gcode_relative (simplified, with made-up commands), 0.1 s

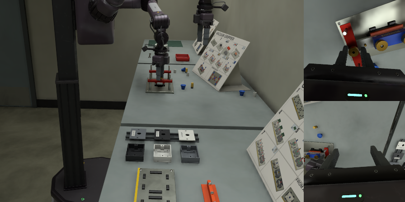R 494 -351 1155, 0 0 -100, -10 -100 0, 79. L 363 -133 929, 0 0 -100, 61 79 0, 31. Base. Camera -57 -1633 1390, 23 91 -36, 97 -24 2

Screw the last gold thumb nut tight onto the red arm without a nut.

T2 G91 G1 X0.1 Y-0.5 Z-0.1 A0.0 B0.1 C1.6 S0.2
